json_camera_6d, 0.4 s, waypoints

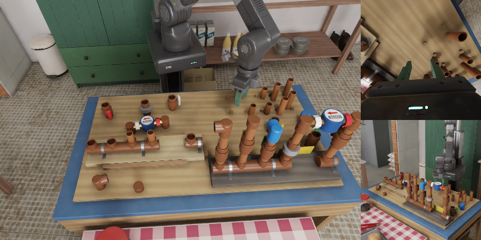R 227 -81 906, 3 66 75, 58 -62 53, 49. Base. Camera 763, -3 -66 -75
{"arm": {"position": [0.227, -0.081, 0.906], "rotation": [-0.812, -0.422, 0.403, 0.583, -0.618, 0.527], "gripper": 0.049}, "base": [0.000, 0.000, 0.000]}

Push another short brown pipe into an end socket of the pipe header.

{"arm": {"position": [0.293, -0.082, 0.941], "rotation": [-0.885, -0.325, 0.334, 0.465, -0.672, 0.577], "gripper": 0.049}, "base": [0.000, 0.000, -0.001]}
